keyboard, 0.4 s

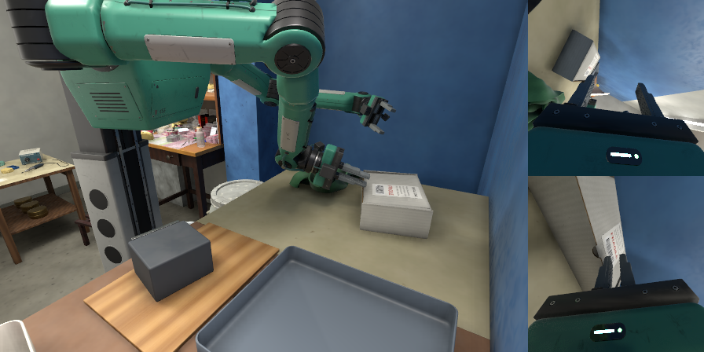R 255 297 709, 91 29 -30, 27 -96 -10, 13. L 414 200 993, 11 17 -98, 31 -94 -12, 70. Base. Camera 396, -1 37 93, 100 3 0

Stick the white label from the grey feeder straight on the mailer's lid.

R> d7 r24 s2 i12 e4 j11
